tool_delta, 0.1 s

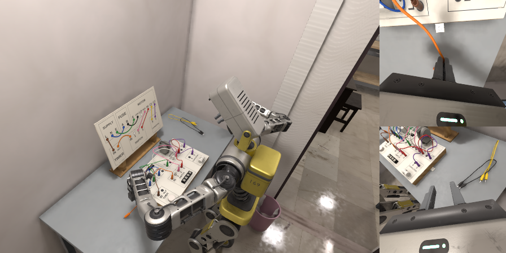R 304 941 1241, -71 66 -26, -35 0 94, 36. L -127 1042 638, 0 100 0, 69 0 -72, 3. Base. Camera 1960, 8 63 77, 99 -12 0

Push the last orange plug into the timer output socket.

R500500500 L497501531500500500498
